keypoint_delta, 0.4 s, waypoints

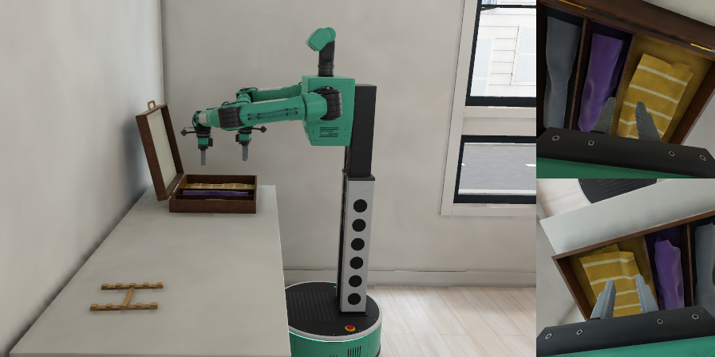R -103 492 2277, 0 100 -1, -7 -1 -100, 31. L -300 506 2227, -1 100 0, -12 0 99, 31. Base. Camera 686, 0 25 97, 100 -2 0

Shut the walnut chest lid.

R497405495508501491472498500 L560484352484501496517501506 B500500500
